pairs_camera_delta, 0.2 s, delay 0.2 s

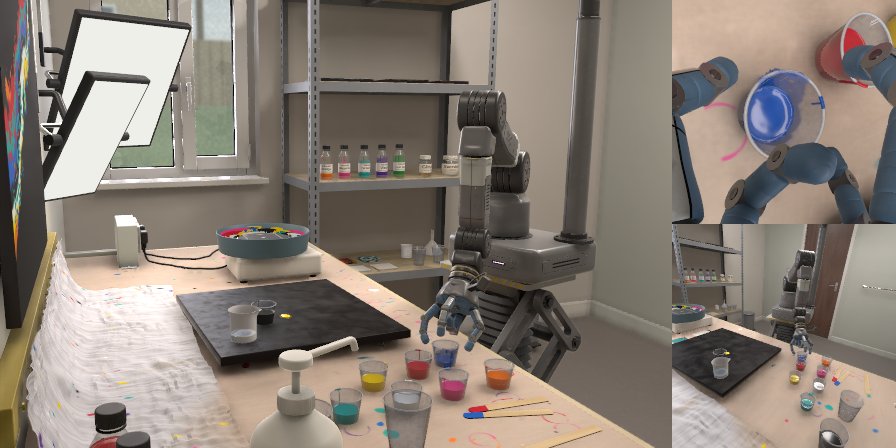R 217 230 1268, -32 83 -45, -88 -8 46, 71, tips 0 -43 123, 50 0 123, 0 42 123, 17 0 79. Camera 487, 0 -99 -17

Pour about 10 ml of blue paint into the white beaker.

position x=+2 y=-47 z=-4 grip=+1 thumb thumb_x=+0 thumb_y=+0 thumb_z=+0 index index_x=+0 index_y=+0 index_z=+0 middle middle_x=+0 middle_y=+1 middle_z=+0 ring ring_x=+0 ring_y=+0 ring_z=+1
